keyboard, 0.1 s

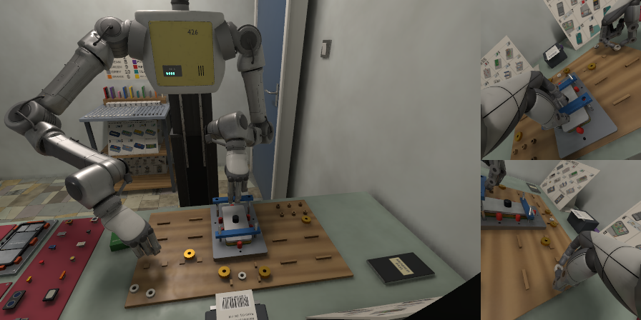R -238 502 460, 16 98 12, 80 -6 -60, 3, tips 17 37 123, 18 66 124, 7 48 71, -11 45 63. L -20 443 623, -1 100 -2, -16 1 99, 15, tips 15 -32 135, 26 -63 136, 7 -64 135, -11 -46 60. Base. Camera 544, 0 45 89, 100 -1 0

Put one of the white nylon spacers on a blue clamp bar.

R> x3 L> f1 x15
